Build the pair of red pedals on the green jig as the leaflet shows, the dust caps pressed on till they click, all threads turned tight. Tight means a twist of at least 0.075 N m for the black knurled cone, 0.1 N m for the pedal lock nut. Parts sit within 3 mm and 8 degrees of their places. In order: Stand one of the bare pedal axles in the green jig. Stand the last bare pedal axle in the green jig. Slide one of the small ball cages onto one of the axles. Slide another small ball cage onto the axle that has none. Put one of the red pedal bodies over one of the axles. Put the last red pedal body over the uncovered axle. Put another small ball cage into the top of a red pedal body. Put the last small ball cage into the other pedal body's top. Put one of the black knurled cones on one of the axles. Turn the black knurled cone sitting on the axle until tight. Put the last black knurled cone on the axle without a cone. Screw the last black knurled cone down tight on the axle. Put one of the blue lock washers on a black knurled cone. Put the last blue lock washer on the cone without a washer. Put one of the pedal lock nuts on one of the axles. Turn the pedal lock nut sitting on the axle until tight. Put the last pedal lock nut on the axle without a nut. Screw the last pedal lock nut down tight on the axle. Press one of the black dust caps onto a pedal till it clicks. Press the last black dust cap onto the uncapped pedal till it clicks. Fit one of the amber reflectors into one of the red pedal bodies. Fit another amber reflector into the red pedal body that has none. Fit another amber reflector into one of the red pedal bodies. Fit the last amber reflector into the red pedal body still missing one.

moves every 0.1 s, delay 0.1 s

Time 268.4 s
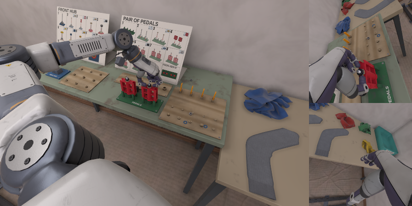C546 R642569208500600500574500567096t515488623i521606624m504606625r487607622l472604602e590543120 L493607377498600500400498492013t518473607i517433608m507457574r490460566l479461559e403556331 E547546

L500500500500455499500
L499501500500457499500
L499500500500457500500
L499499500500457500500e505501504
L500500500500454500500
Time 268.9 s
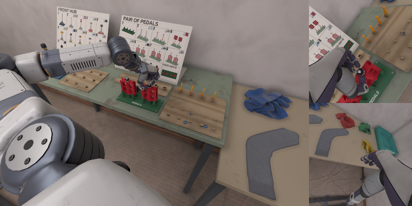C546 R642569208500600500574500567096t515488623i521606624m504606625r487607622l472604602e590543120 L493607376499600499436499423013t518473607i517433608m507457574r490460566l479461559e400557327 E547546

L500499501501452500500
L500500500500448500500
L500500500500446500500
L500500500500445501500
L500501499500446501500
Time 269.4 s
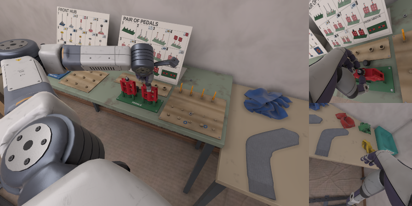C546 R642569208500600500574500567096t515488623i521606624m504606625r487607622l472604602e589543120 L493607376501600500532500405013t518473607i517433608m507457574r490460566l479461559e415551341 E547546

L500501499499445501500e549484528
L500501499499444501500
L500499499499444501500
L501500498499450501500t500495500i501505500e535495513
L501500499499466501500
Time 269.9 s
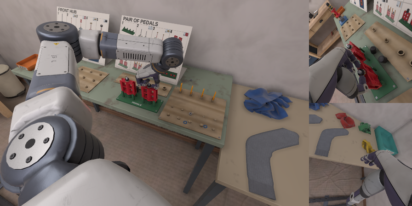C546 R642570208500600500574500567096t515488623i521606624m504606625r487607622l472604602e589543120 L493607376500600501594500465012t518472607i517434608m507457574r490460566l479461559e437546352 E547546

L500500499499482501500i501505500e511494503
L499500499499493500500i500505500
L500500500500498500500t500503500i500503500
Lt501496497i501506497m500500499r500500499l500500499
Lt502485492i503514491m500500497r500500497l500500498
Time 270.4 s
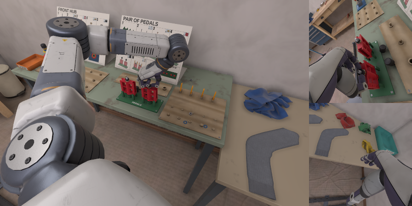C546 R642569208500600500574500567096t515488623i521606624m504606625r487607622l472604602e590543120 L493607375500600500598500481006t518470607i518440608m507457574r490460566l479461559e440545353 E547546

L500500500t503476486i505520485l501500497
L500500500500501500500m500500497r500500497
L500500500500515500500t503475485i505523484m500500497r500500497l501499497
L499500501500536500500m500500497
L499501501500549500500m500500497r500500497l500500498
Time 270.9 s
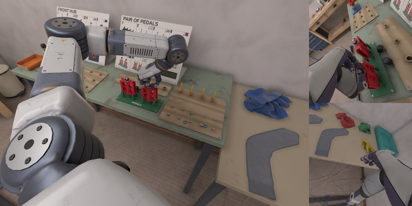C546 R642569208500600500574500567096t515488623i521606624m504606625r487607622l472604602e589543120 L493607376500600500591500458004t518467607i518440608m507457569r491460561l479460555e436545352 E547546

L499502501500552500500i505524483m500500497r500500497l500500498e463505485
L499502501500552500500
L500502501499553500500i505524482m500500497r499499498l500499498
L500502501499553500500
L500502501500553499500
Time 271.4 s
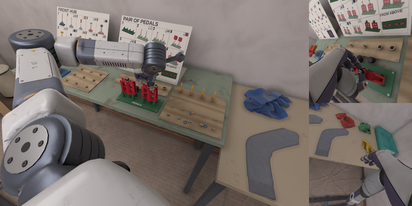C546 R642569208500600500574500567096t515488623i521606624m504606625r487607622l472604602e590543120 L493607376499600499509499400004t518467607i518440608m507457564r490459558l479460552e415551341 E547546

L500502500500552499500m500499498r500499499l500499499
L500502500500551499500
L501503501500549499500
L501503501500546499500m500499499r500499499l500499499
L500502500500543499500
